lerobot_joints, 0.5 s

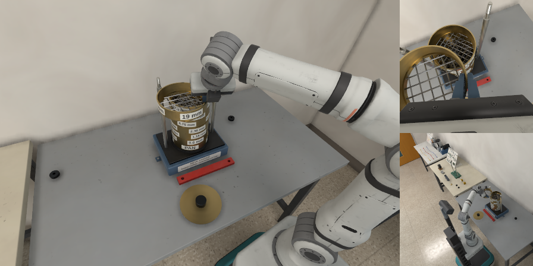R joints -27 -6 93 -27 73 55, 494 115 1122, 50 -22 -83, -41 -91 -1, 5. Torso joints 278. Base. Camera 68 422 1489, 59 -40 -70, -53 -85 3
{"j1.pos": -27.1, "j2.pos": -6.2, "j3.pos": 93.1, "j4.pos": -26.7, "j5.pos": 72.6, "j6.pos": 55.0, "grip.pos": 5, "t1.pos": 278.2, "forward.pos": 0.0, "left.pos": 0.0, "turn_left.pos": 0.0}

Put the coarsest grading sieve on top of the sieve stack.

{"j1.pos": -15.4, "j2.pos": 1.0, "j3.pos": 88.2, "j4.pos": -25.7, "j5.pos": 68.3, "j6.pos": 52.5, "grip.pos": 0, "t1.pos": 278.3, "forward.pos": 0.0, "left.pos": 0.0, "turn_left.pos": 0.0}
